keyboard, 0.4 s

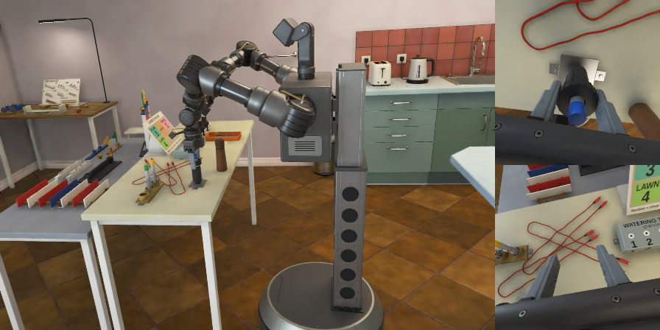R -304 459 1826, -68 73 6, 8 0 100, 54. L -258 587 1609, 0 100 0, 21 0 98, 47. Base. Camera 682, -2 35 94, 100 6 0

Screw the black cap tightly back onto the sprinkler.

L> w1 e48 x10
